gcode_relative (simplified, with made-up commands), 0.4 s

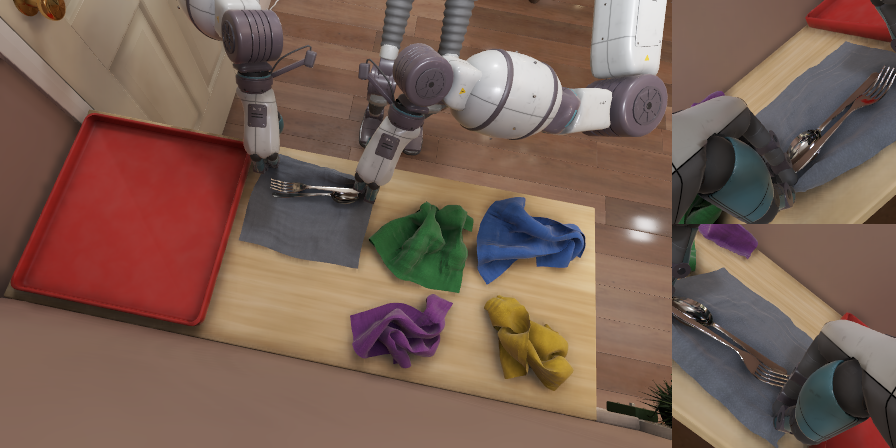R 632 -342 31, 1 0 -100, 100 7 1, 0, tips 19 51 153, 26 63 155, 6 58 153. L 652 -129 32, -1 0 -100, -97 25 1, 0, tips 21 -51 151, 30 -68 154, 6 -65 152. Base. Camera 980 -177 765, -29 -1 -96, -14 99 3

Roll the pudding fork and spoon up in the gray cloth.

T1 G91 G1 X2.2 Y-0.1 Z9.1 A0.0 B0.0 C0.0 S0.4
T2 G91 G1 X2.4 Y-0.3 Z9.5
